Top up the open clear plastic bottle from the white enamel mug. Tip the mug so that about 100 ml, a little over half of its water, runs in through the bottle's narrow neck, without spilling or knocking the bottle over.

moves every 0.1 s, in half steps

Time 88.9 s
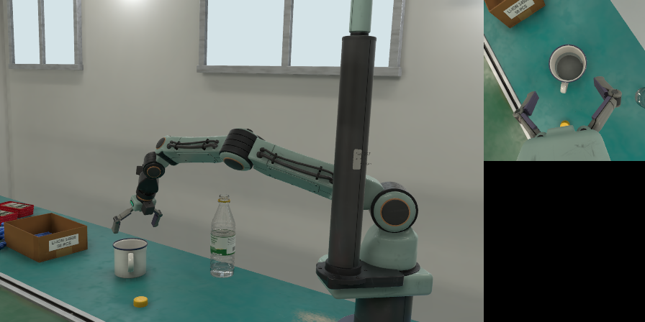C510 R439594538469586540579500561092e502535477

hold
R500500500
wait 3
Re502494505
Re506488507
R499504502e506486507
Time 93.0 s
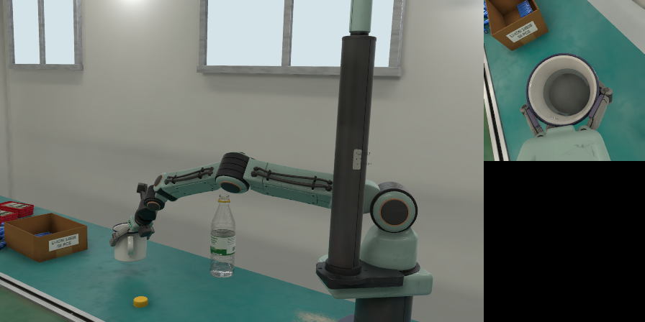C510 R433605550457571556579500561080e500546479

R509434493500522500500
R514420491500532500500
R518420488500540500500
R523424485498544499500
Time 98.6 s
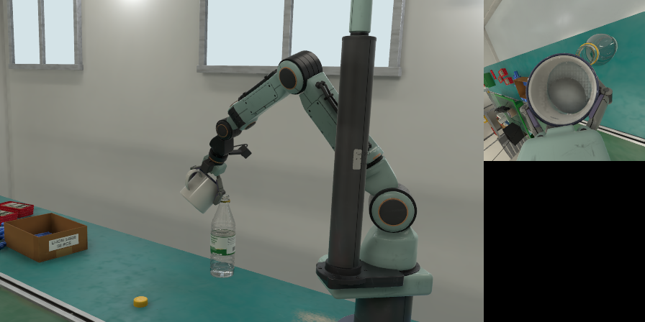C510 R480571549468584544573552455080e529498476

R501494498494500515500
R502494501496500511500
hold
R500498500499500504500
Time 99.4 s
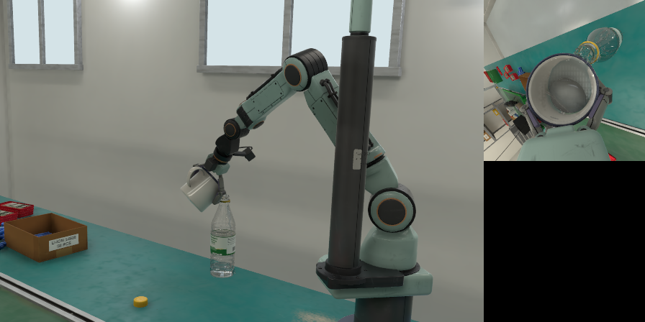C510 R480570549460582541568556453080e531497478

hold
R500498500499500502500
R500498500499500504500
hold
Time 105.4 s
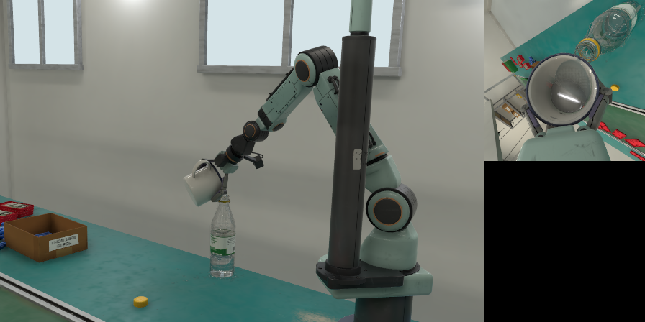C510 R481568549441573535553567448080e536495483

R494508498508500473500
R496508499510500469500
R496508499509500471500
R499506497509500476500
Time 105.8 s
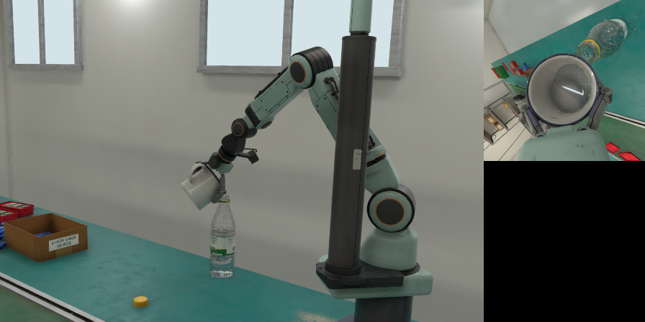C510 R480569549453579538563561451080e533496480

R498504499507500483500
R500500500
R500498500501500496500
R500498500501500498500
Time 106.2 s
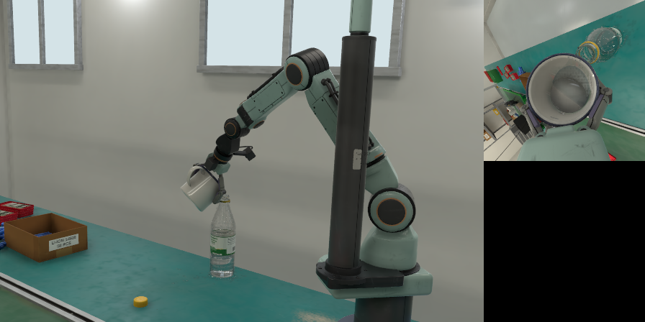C510 R480570549460582541568556454080e531497478

hold
R500498500
hold
hold
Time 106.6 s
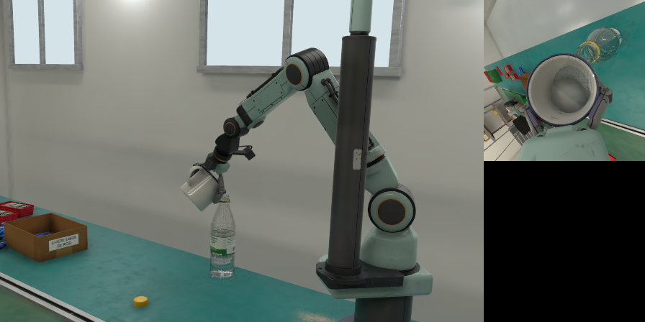C510 R480570549461582542569556454080e531497478

hold
hold
hold
hold
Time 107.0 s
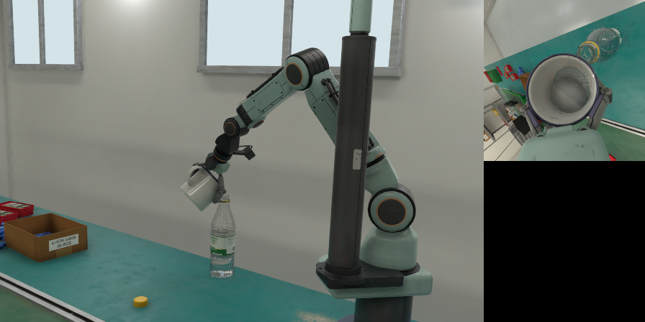C510 R480570549461582542569556454080e531496478

hold
hold
hold
hold
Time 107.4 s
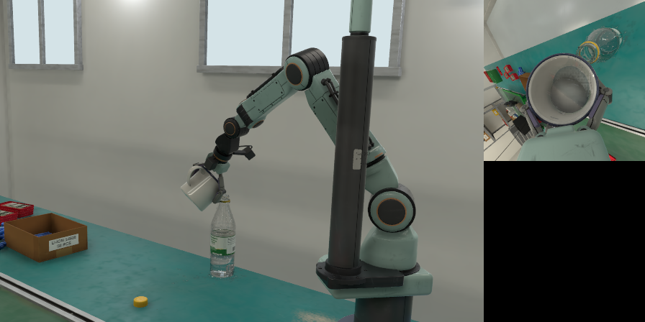C510 R480570549461582542569556454080e531496478

hold
hold
hold
hold
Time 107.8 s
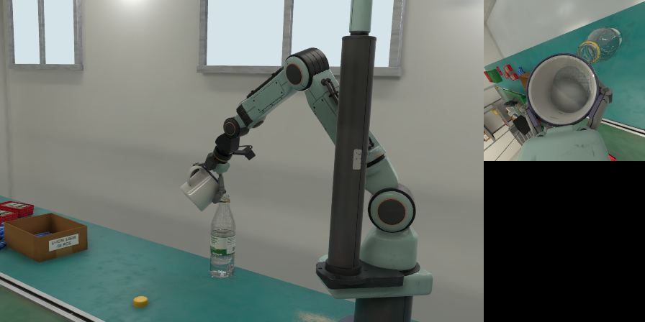C510 R480570549461582541569556454080e531496478

hold
hold
hold
hold
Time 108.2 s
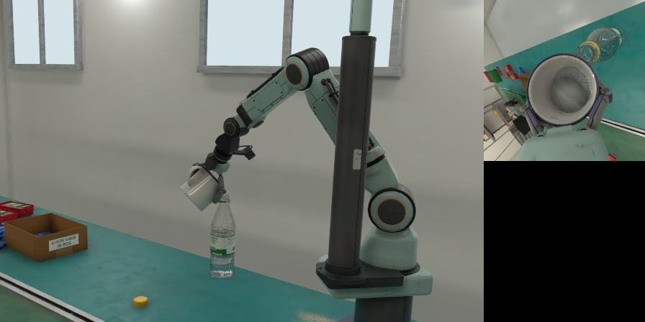C510 R480570549461582542569556454080e531496478

hold
hold
hold
hold
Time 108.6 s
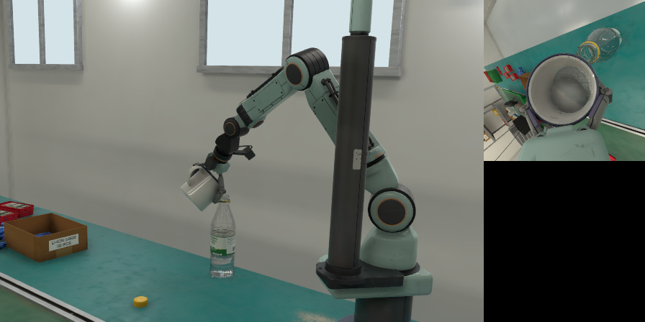C510 R480570549461582541569556454080e531496478

R490496498501498498500
R478492496501496496500
R457488494505494487500
R443486493509492478500
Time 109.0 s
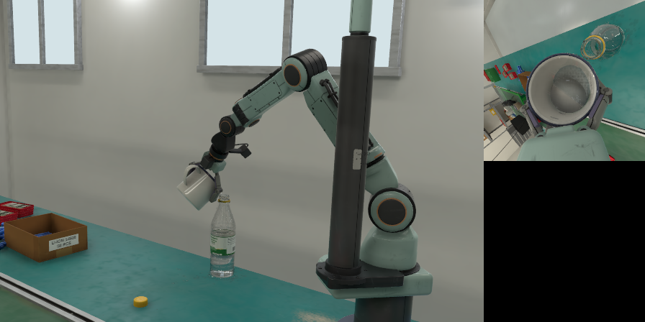C510 R477569548462583542571555456080e530497478

R435490492513490466500
R435494492516486463500
R439500491518486460500
R441504492520484460500
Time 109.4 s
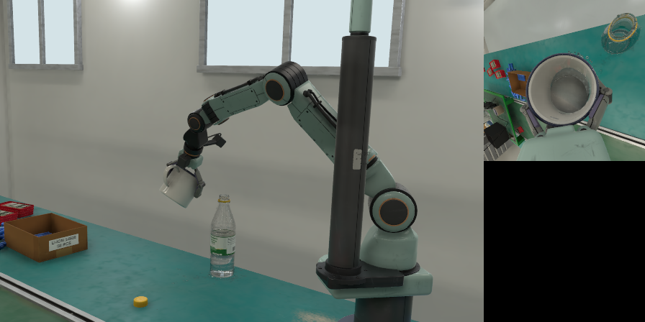C510 R466568547477585547584542466080e520504476

R443508493520484460500
R443514493521484463500
R445518493523482464500
R445524493522480466500
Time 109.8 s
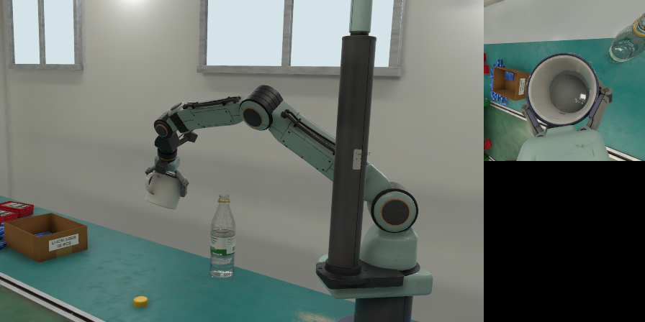C510 R456570545492582556595524478080e510516474

R448528497522476466500
R449534497522472470500
R451538500521468474500
R452542503519462479500
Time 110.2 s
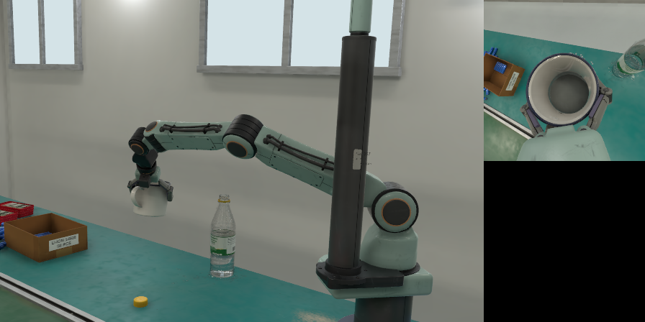C510 R447576545497575566600507496080e503530473

R456550508513458488500
R461556511507456494500
R466564515503454497500
R468570515501454498500
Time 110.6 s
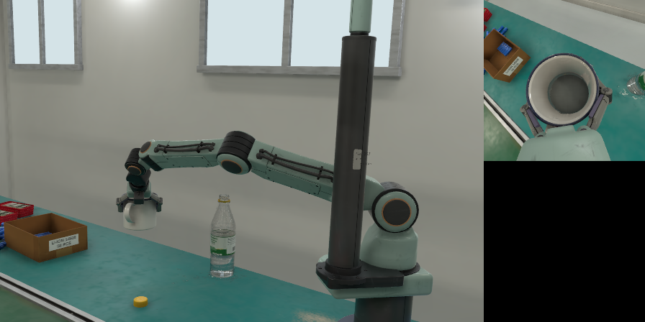C510 R439585546484571568598500522080e501536473

R472580517500454500500
R474588516499454502500
R480600514499456502500
R482606512499458502500
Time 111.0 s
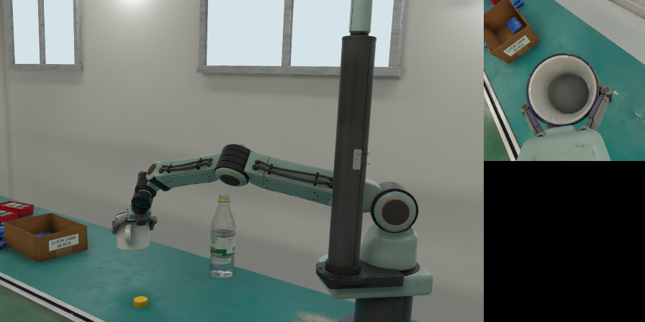C510 R434600549466571562588500548080e500543476

R487598510500468500500
R491578505500478500500
R497550503
R499530502
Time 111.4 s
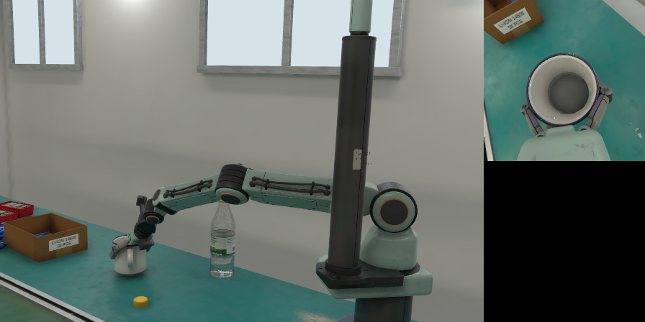C510 R432615550457571556579500561080e500553481

R499514502499498502500
hold
hold
hold
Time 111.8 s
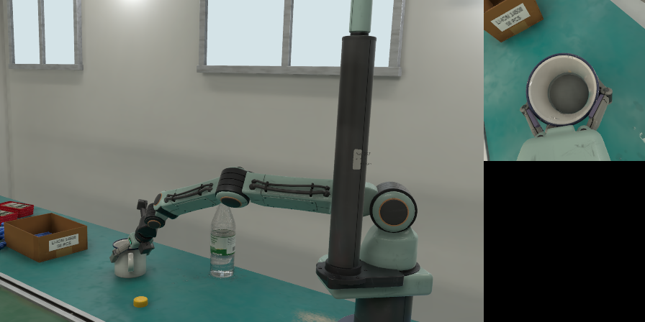C510 R432617551456571556579500562080e500554481

R500500500498500499512
hold
hold
hold
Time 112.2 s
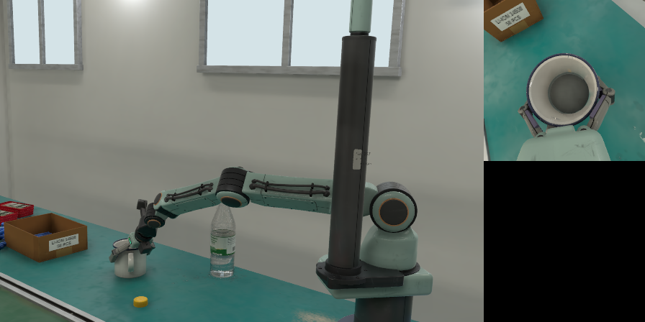C510 R432617551456571555579501562089e500554482

hold
R500500500
R501498498
R509486488
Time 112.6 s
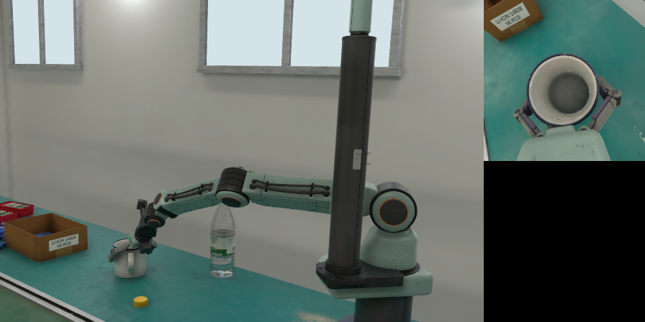C510 R432617551456571555579501562092e500554482

R518470477
R528444462497500497500
R535428454492500493500
R535420456484500485500e513406473
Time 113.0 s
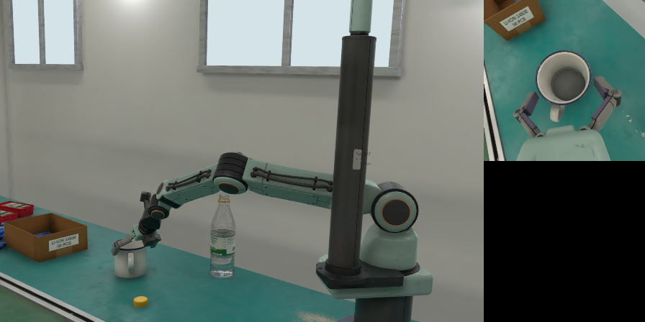C510 R436609545457573554579500562092e499544473

R529426464476500480500
R519436473475500482500
R514446482482500486500
R508464490490500492500
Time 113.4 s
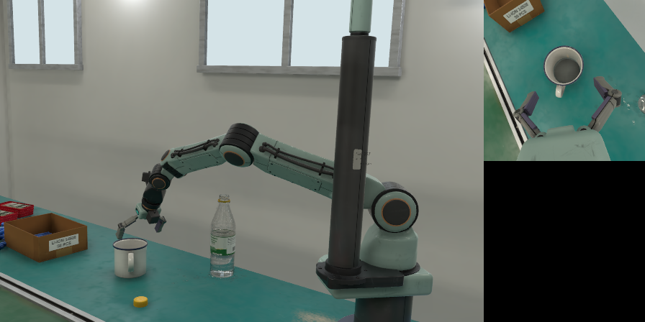C510 R441597540465583544579500562092e503531474

hold
hold
hold
hold
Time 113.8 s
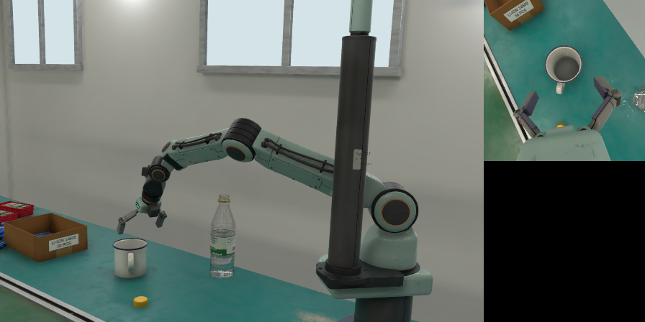C510 R441595539466584542579500562092e503530475

hold
hold
hold
hold
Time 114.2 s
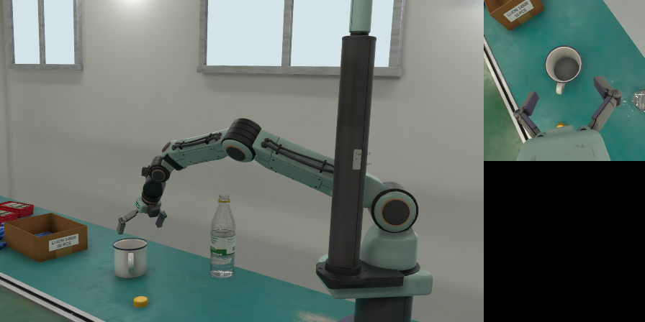C510 R441595539466584543579500562092e503530475

hold
hold
hold
hold
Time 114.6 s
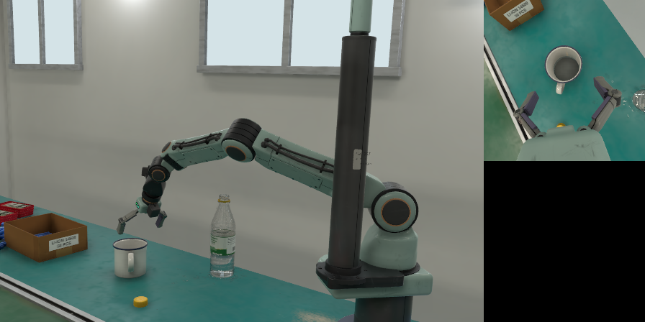C510 R441595539466584543579500562092e503530475

hold
hold
hold
hold
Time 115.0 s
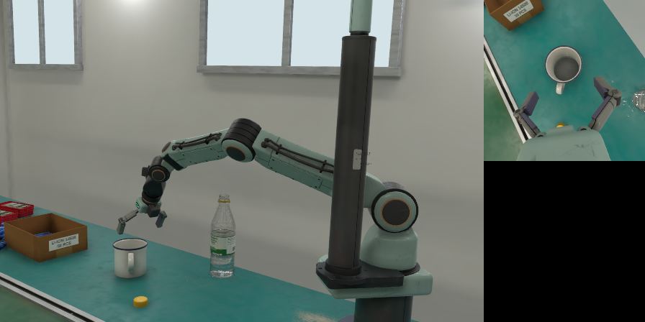C510 R441595539466584543579500562092e503530475

done
